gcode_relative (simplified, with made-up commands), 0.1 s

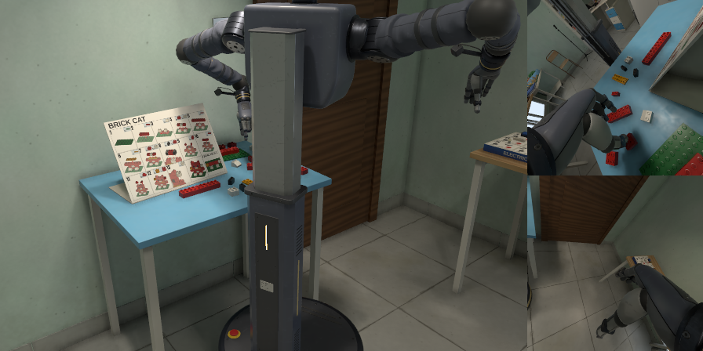R 290 -451 373, 0 0 -100, 94 34 0, 96, tips 15 -12 123, 21 106 124, 4 106 125, -13 107 122, -28 104 102. L 352 406 127, 0 0 -100, 70 71 0, 32, tips 15 -14 124, 15 -79 126, 6 -44 74, -10 -40 66, -22 -39 60. Base. Camera -1205 -596 722, 80 46 -39, 50 -87 -1

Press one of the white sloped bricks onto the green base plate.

T2 G91 G1 X-3.8 Y1.2 Z-4.4 A0.0 B0.1 C-4.1 S31.8
